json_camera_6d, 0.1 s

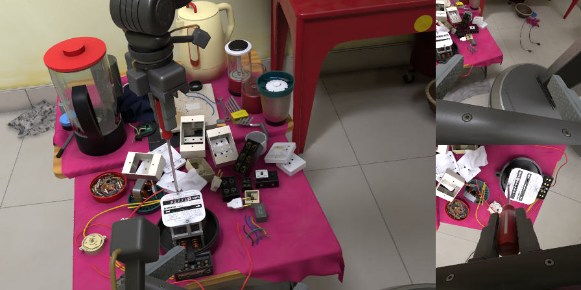R -91 -45 851, 8 75 66, 63 47 -62, 20. L 14 120 439, 43 -17 89, 90 18 -40, 110. Camera 808, -9 -75 -66
{"right": {"position": [-0.091, -0.045, 0.851], "rotation": [0.774, -0.466, 0.429, 0.627, 0.474, -0.618], "gripper": 0.020}, "left": {"position": [0.014, 0.120, 0.439], "rotation": [0.093, -0.968, -0.232, 0.898, 0.182, -0.400], "gripper": 0.110}}

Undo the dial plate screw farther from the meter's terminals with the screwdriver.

{"right": {"position": [-0.092, -0.045, 0.852], "rotation": [0.571, -0.578, 0.582, 0.816, 0.327, -0.476], "gripper": 0.000}, "left": {"position": [0.014, 0.120, 0.438], "rotation": [0.093, -0.968, -0.232, 0.898, 0.183, -0.400], "gripper": 0.110}}
